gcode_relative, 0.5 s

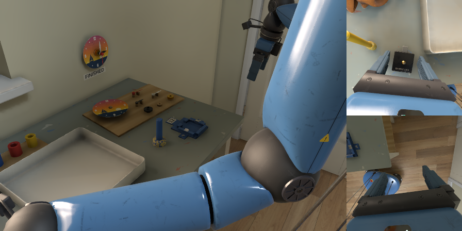R 546 -240 147, 16 5 -99, 43 -90 3, 94. L 324 553 30, 49 6 -87, 13 -99 0, 74. Base. Camera -67 533 544, 70 -49 -53, -56 -83 2

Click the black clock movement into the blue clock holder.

T2 G91 G1 X0.0 Y0.0 Z-2.6 A0.0 B0.0 C0.0 S39.0
